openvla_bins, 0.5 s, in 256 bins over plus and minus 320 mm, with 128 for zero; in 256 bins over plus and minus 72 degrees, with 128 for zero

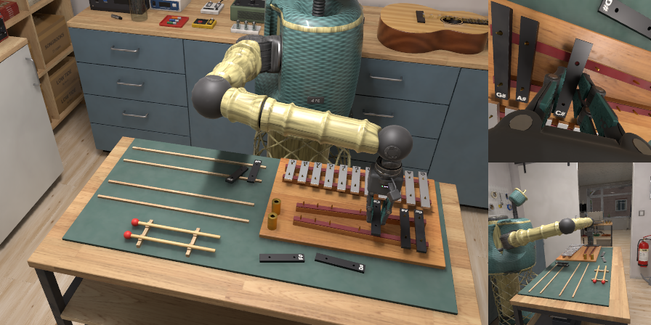R 358 136 1276, 0 79 61, -97 -14 18, 23. Base. Camera 977, 1 -79 -61

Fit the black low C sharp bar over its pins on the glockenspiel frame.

128 133 132 128 129 129 33 128 128 128
